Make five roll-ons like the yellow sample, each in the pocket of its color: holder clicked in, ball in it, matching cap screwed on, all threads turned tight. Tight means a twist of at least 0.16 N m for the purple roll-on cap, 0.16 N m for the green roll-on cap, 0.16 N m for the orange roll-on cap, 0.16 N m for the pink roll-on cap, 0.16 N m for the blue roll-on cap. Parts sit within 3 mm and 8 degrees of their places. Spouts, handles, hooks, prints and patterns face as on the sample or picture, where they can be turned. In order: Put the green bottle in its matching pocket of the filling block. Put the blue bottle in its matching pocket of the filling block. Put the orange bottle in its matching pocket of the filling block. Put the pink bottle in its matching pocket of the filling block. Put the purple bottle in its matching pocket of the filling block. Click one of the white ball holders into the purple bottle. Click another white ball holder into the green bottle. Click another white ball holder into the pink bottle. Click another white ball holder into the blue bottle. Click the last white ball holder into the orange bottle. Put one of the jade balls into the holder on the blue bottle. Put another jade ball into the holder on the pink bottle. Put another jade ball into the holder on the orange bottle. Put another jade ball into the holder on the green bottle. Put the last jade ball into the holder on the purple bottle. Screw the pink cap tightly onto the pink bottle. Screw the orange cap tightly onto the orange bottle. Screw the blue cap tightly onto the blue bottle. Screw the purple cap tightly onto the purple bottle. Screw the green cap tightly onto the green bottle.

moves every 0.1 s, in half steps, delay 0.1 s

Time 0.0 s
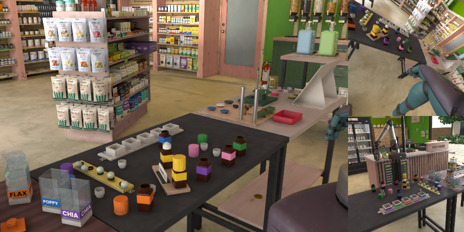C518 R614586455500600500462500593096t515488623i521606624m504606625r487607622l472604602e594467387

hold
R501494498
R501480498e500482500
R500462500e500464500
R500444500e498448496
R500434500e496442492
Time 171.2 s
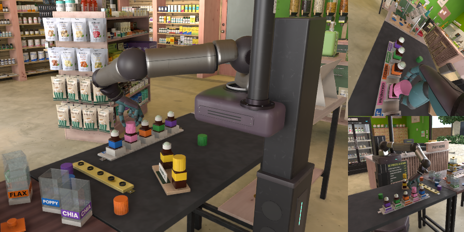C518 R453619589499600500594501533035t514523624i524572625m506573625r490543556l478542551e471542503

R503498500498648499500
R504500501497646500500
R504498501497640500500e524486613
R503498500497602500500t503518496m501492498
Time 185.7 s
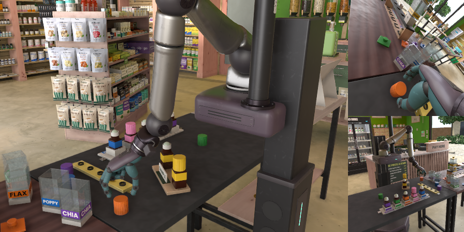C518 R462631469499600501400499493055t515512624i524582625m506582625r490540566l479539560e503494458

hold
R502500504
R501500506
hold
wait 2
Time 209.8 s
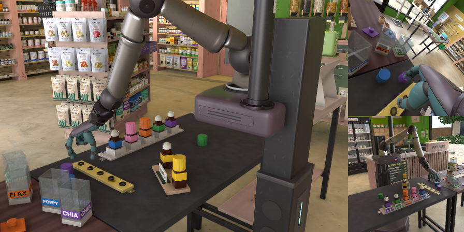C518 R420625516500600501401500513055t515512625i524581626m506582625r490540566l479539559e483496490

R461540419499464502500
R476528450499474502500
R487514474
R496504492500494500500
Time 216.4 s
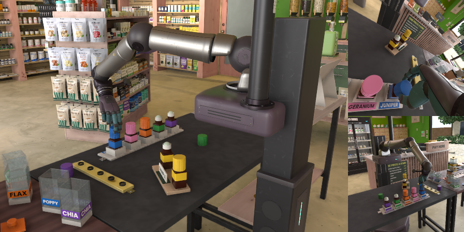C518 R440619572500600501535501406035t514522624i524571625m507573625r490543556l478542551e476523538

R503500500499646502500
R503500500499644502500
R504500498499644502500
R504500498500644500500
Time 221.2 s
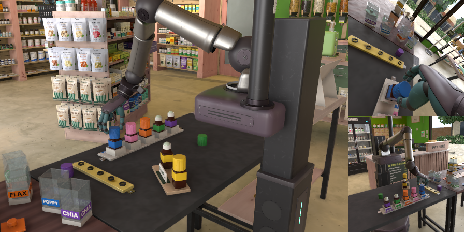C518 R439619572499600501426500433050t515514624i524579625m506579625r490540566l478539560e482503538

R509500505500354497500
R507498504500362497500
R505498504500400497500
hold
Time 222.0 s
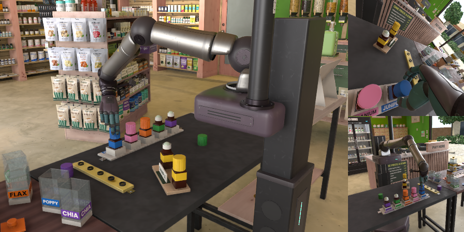C518 R440619572500600500521500402050t515514624i524579625m506579625r490540566l478539560e477520541

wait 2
Rt500505500i500495500m500496500
R503500500500504500500
R503500500500510500500t500505500i500495500m500496500
R504500501500522500500t500504500i500495500m500496500
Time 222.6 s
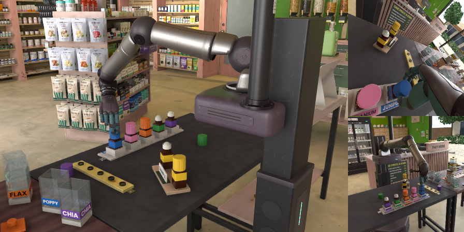C518 R440619572500600500521500402044t515517625i524576626m506576625r490540566l478539560e477520541

R503498500500558500500t500504500i500496500m500496500
R503498500500596500500t500500499i500499500m500499500
R503498500499624502500t501506499i499497500m500499500r500500499l501500499
R502498501499638502500t502513498i499495499m500497499r500500497l501500497
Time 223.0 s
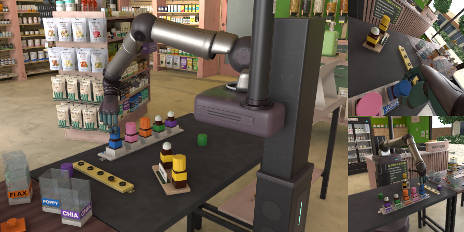C518 R440619572500600500495500400038t514519625i524572626m506573625r490540566l478539560e478516541

R503498503499642502500t502518497i499492498m500494498
R504498501500642500500t502517496i499491498m500493498r500500497l501500497
R504498501500642500500t502518496i499488498m500491498r500500497l501501497
R504498501500642500500r500500497
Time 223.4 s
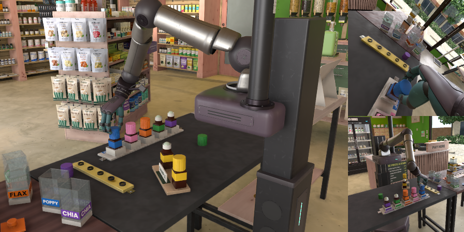C518 R439619572500600500427500432035t514522624i524572626m506572625r490540563l479539557e481504539

R504498501500644500500i498488497r500500497l500500498
R506500499500644500500t502517496i498490497m500493497r500500497l500500498e502458422
R507500498500642500500t502514497i498492498m500494498l500500498
R508500499500642500500t502513498m500495499r500501498l500501498e481500371
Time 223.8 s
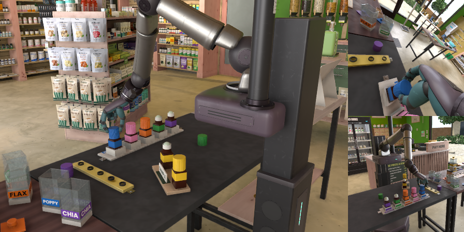C518 R439619572500600500400500505034t514522624i524571626m506571625r490540560l479539554e484494530

R507500501500642500500r500501498
R506500499500644500500t503514497l500501499
R503498497501644498500r499501499l500501499
R501500496503642500500t502513498i499493499m500496499e480564385
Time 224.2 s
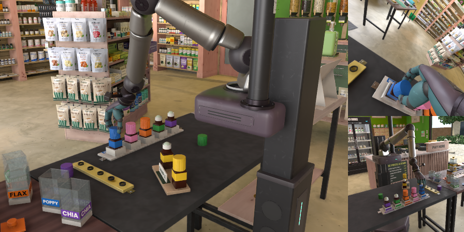C518 R440620573500600499434500575035t515521624i524571625m506571625r491540557l479540552e481495510

R499500494502642501500
R498500496502642501500r500502499l500501500
R498500496500642500500
R498500496501642498500t501511498m500497499
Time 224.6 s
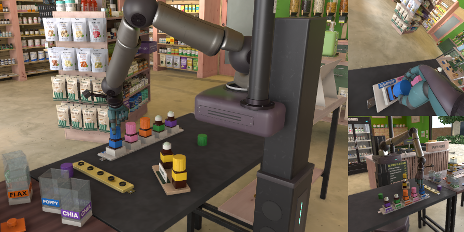C518 R441620573499600500508500600035t515521625i524571626m506571625r490541557l478541551e478504496

R498500496501642498500t501510498i499494499
R500500497500634497500t501509498i499495499m500498499
R498498499498598499500
R500498500t501510498
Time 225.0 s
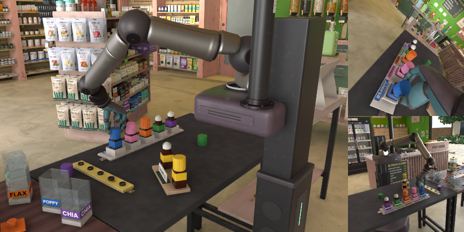C518 R440620572499600500577500564036t515521625i524571626m506571625r490543556l478542551e473516502

R500498500500522500500t502513497i499492498m500496499
Rt502515497i499491498m500494499
Rt502516497
Rt502517496i499490498m500494498
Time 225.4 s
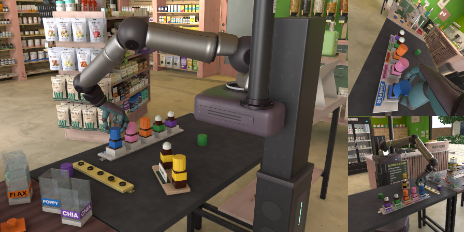C518 R440620572500600500590500544035t515521624i524572626m506571625r490543556l478542551e472520508

Rt501513498i499493499m500495499
R502498501500498500500t500504500i500498500m500498500
R502496501500488500500t500499500i500501500m500501500
R502498501500454500500t500497500i500503500m500503500
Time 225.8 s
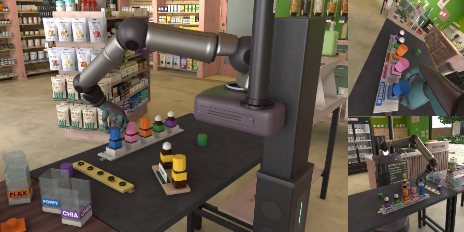C518 R440620572500600500589500545036t515521625i524572626m506572625r490543556l478542551e472520508

R502498501500414500500t500495500i500505500m500505500
R503498500500384500500t500494500i499507500m500507500r500500503l501498502
R504498498500370500500t500496500i499505500r500499504l500499503
R504496498500364500500m500503500r500498507l501498505
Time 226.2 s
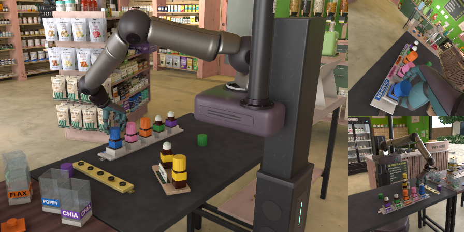C518 R440620573500600500561500579048t515515625i524578626m506578625r490543558l478541552e474515500

R504498498500362500500l500499503
R503498497502360501500r500500503
R503498497502360501500i500499500r500500502l500500502
R503498497502360501500r500500502
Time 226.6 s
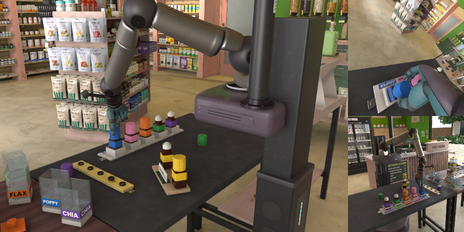C518 R440620573500600500489500599050t515514625i523579626m506579625r490541563l478540556e478504496

R503498497502362501500
R504498495499362502500r500500502l500500502e524452641
R502498494499362502500r500499501
R502496494499362502500e532480653
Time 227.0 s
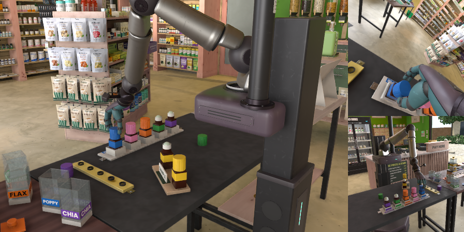C518 R440620573501600501423500564050t515514625i523579626m506579625r490541566l478540558e481495511

R501496496497362503500e528498636
R504496498499362502500l501499501
R508498499497362500500
R510500500498362499500
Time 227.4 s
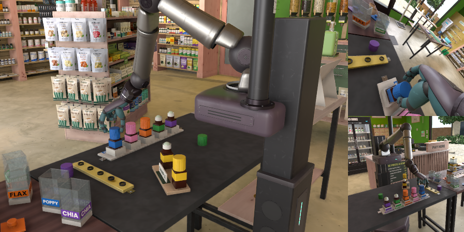C518 R439619572499600501400500493050t515514625i523579626m506579625r490540566l479539560e485493532

R512500502498368499500
R512500504498404499500t500501500
hold
R507500504498478499500
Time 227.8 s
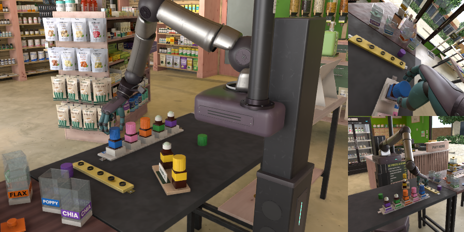C518 R439619572499600501422500437050t515514625i523579626m506579625r490540566l479539560e484500541

hold
hold
hold
hold
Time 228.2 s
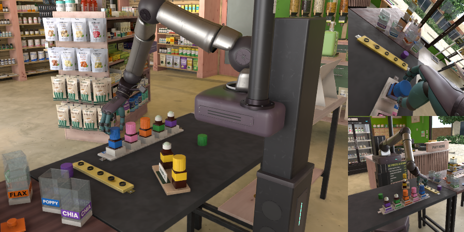C518 R440620572500600500429500430049t515515625i523579626m506579625r490540566l479539560e484502543

hold
Rt500512500i500487500m500488500
R503500500500504500500
R503500500500510500500t500511500i500493500m500488500
R503498500500522500500t500502499i500496499m500500499
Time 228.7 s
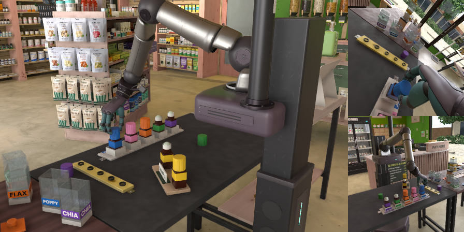C518 R440620572500600500429500430037t515520625i524571626m506572626r490540566l479539560e484502543

R500500500500560500500t502517496i499490497m500494497r500501499l500501498
R500500500500598500500t503531490i498483495m500488495r500500497l500500497e508456465
R500498500500628500500t505541484i497479493m499483493l501500497
R503498500500642500500t505539485r500500497l501500497
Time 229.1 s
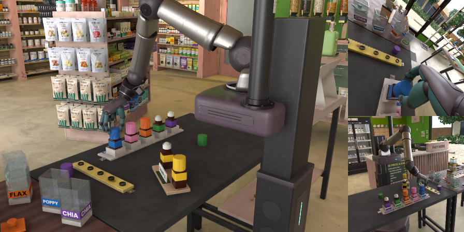C518 R439620572500600500409500459034t514521624i524570626m506570625r490540564l479539558e485498541

R507500501500648500500t506539485i497478493m499482493r500500497e495464411
R508500499500650500500r500500497l500500498
R508500499500650500500r500500497l500500498
R508500499500650500500
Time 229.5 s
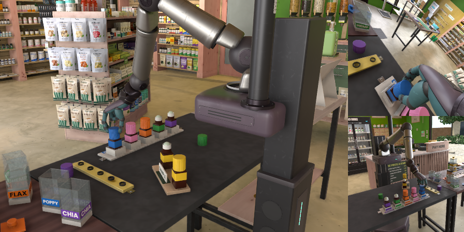C518 R439620573500600500408500538034t514521624i524570626m506570625r490540561l479539555e485492528

R507500498500650500500t505537486i498479493m500484494r500501497l500501498
R505500497502650501500e472574338
R502498494502650501500t504536487i498479494l500501498
R501498496502646501500i497480494m500485495r499501498
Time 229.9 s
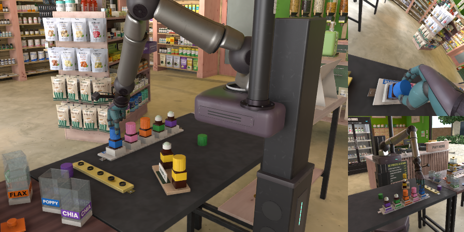C518 R440620573501600499456501590034t515521624i524570626m506570625r490540558l479540553e480498503

R499498494503626500500t504535488l500501499
R499500494503602500500r500501499l500501499
R501500496501584498500t506534488i497481494r500502499
R503498497500576500500t507533489
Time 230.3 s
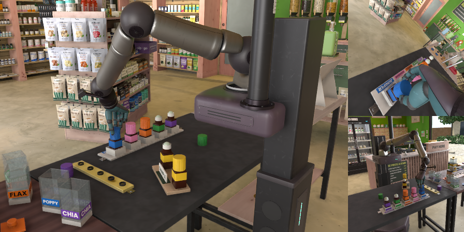C518 R440620573500600500533500594034t512522624i525570626m507571625r490541556l478541551e477510493

R503498500500574500500
R503498500500574500500t509532490i497482495m499485495
R504498498500574500500t511532490m498484494
R503498500500500500500t514532490
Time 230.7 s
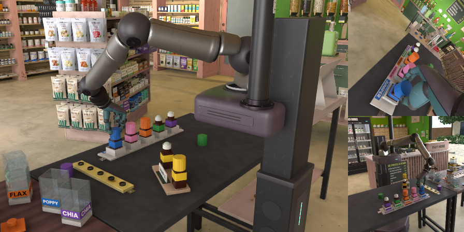C518 R440620573500600501568499574033t508522624i525568625m507572626r490543556l478541551e474516497

Ri496485496
Rt517532490m499483494
hold
hold
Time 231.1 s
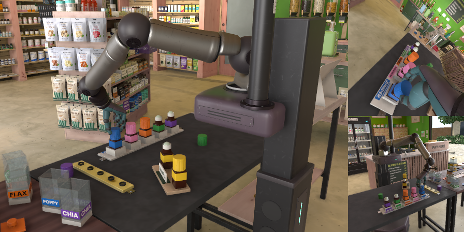C518 R440620573500600501564499576033t512522624i525569626m505571625r490543556l478541551e474517497

hold
R504498501500498500500t512530491m500486495
R506498499499488502500t506515497i498492498m500493498
R507492498499476502500t499500500i500501500m500501500
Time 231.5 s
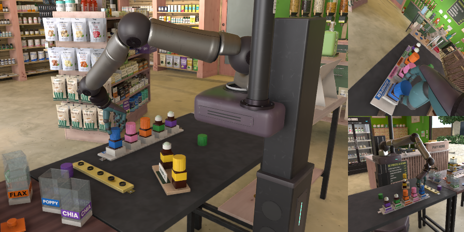C518 R440620573500600501562499578033t513522624i525569626m505571625r490543556l478541551e474516497

R502462494499462502500t499498500i500502500m500502500
R494430485500450500500t499496500i500504500m500504500
R470420458500434500500t501490499i500513499m500511499r500498502l500499501
R447436429500420500500t502490500i499514499m501512500r500499504l500499503
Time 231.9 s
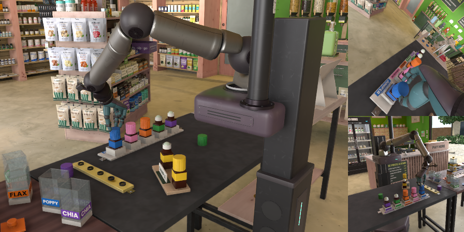C518 R439614571500600500544500590041t512518624i525572626m505575625r490543556l478541551e476510494

R429474406500410500500t502495500i499508500m501505500r500497505l501497504
R421506394500406500500t502500500i499501500r500499506l501499505
R420532393502404501500
R420546393502402501500r500500504l500500503
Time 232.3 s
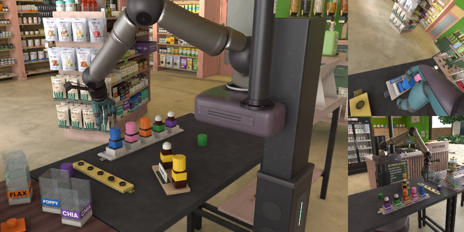C518 R430609559500600500503500600057t514511624i524583626m506583625r490540561l479539555e482501485

R421554394502402501500
R423558395500402500500i500499500r500500502l500500502
R423562395500404500500
R426566401499404502500r500500501
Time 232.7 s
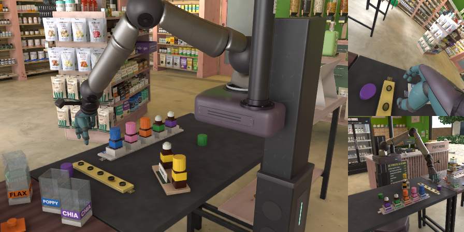C518 R415619540501600501445500584055t515512624i524582625m506582625r490540565l478539559e483503482

R438566418499404502500
R454560439499408502500
R472542464499432502500
hold
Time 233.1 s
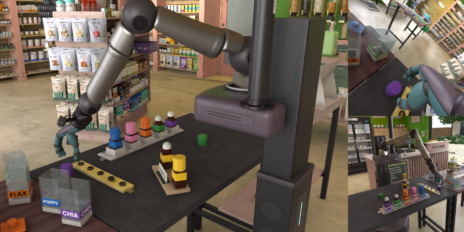C518 R405629527501600501411501545055t515512624i524581625m506582625r490540566l478539559e478506490

hold
hold
hold
hold
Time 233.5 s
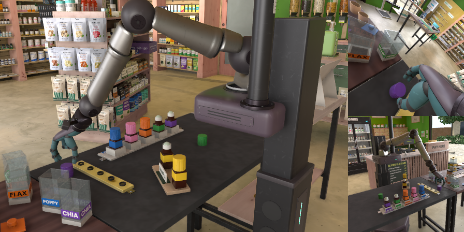C518 R404631525500600500406500535055t515512624i524581625m506582625r490540566l478539559e477507497

hold
R504518498t500506500i500495500m500494500
R503538497t500510500m500490500
R503542497t500505500i500495500m500495500
R501532498t500504500i500495500m500495500
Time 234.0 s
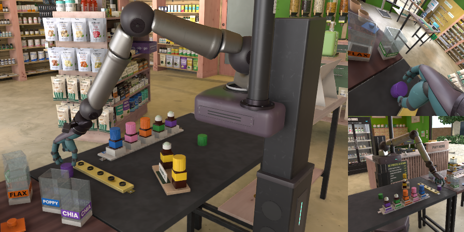C518 R404635525500600500406500535043t515518624i524577625m506575625r490540566l478539559e476509496

R503518500t500503500i500495500
hold
Rt500502500i500499500
Rt501506499i499498499m500497499r500500498l501500499
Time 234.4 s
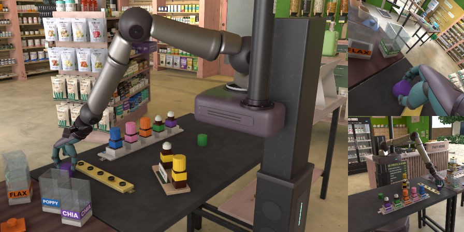C518 R404638525500600500406500535038t515520624i524573626m506572626r490540566l478539559e475513495

Rt501510498i499495499m500495498r500500497l501500497
hold
R506494502499498502500t501511498i499494499m500494498r500500497
R512470510499490502500m500494499r500500497l501500498
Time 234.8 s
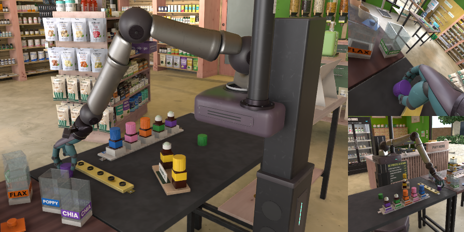C518 R404638525500600500406500535036t515521624i524572625m506572625r490540563l479539557e475513495

R524440525500480500500t500510498l501501498
R542418550500472500500r500500497l500500498e523408591
R560410572500466500500i500494499l500500498e536396623
R574412586500464500500r500501497l500500498e550398647
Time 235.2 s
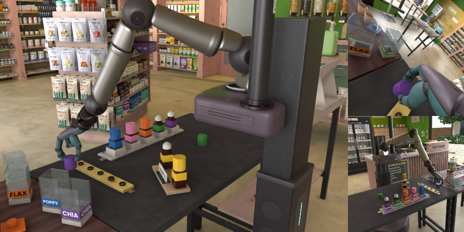C518 R408629530500600500403500525036t515521624i523572625m506571625r490540560l479540554e477505503

R580412591500462500500
R583414594499462502500
R584414597499462502500i499495499r499501499l500501499e606424680
R581418594499464502500e602436638
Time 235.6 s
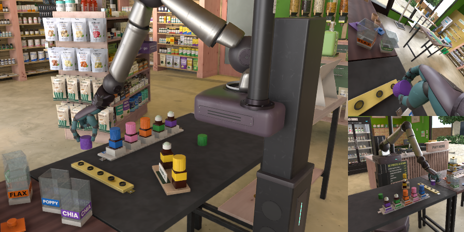C518 R420616545500600500400500505036t515521624i524572625m506571625r490541558l479540552e486489527

R577422592500464500500e585446585
R582436593500464500500r500501499l500501499
R590452599500464497500
R598470608500464497500
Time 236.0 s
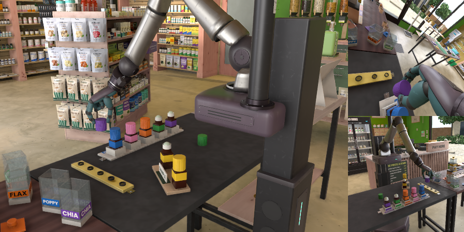C518 R432604560498600500401499484036t515521624i524572625m506571625r490542557l478541551e500479544

R601484614500464497500
R601496616498462499500
R601500616498462499500
R601502616500462500500e528530570
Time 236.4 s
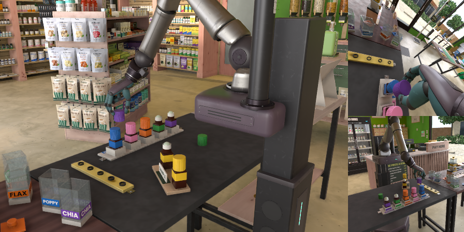C518 R447601578499600500406499465036t515521624i524572625m506571625r490542556l478542551e506478551

R601502616500462500500e530536571
R601504616500462500500e529542572
R601506616500462500500e527550571
R600510615501462498500e527556571
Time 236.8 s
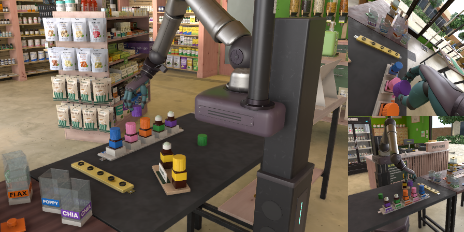C518 R462602597499600500416499446036t515521624i524572625m506571625r490542556l478542551e511483563

R600512615501464498500
R598512614500464500500
R600514615500464500500
R598518614500462500500
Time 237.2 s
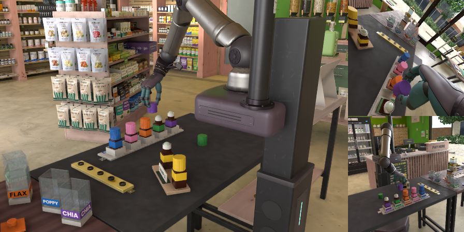C518 R476604614499600500427500431036t515521624i524572625m506571625r490542556l478542551e515493574

R598522614500462500500
R588524601501462498500
R572526582501464498500
R551520555501472498500
